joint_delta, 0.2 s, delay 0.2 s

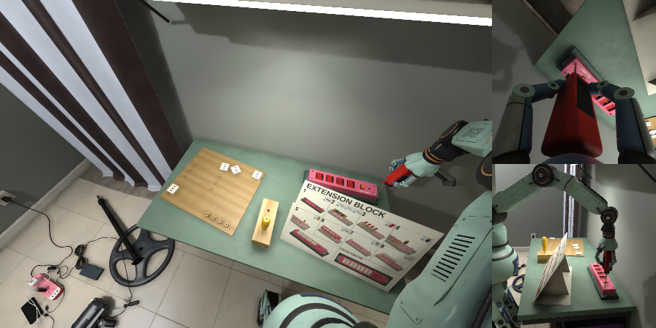R joints 25 47 72 6 54 -133, 582 -253 206, 8 2 -100, -27 96 0, 38, tips 0 -23 144, 18 21 144, -31 3 144. Torso joints 319. Base. Camera 39 232 803, 58 17 -79, 29 -96 0

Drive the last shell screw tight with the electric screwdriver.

R499504501501497500485t501513494i478485488m530494487 B500500500
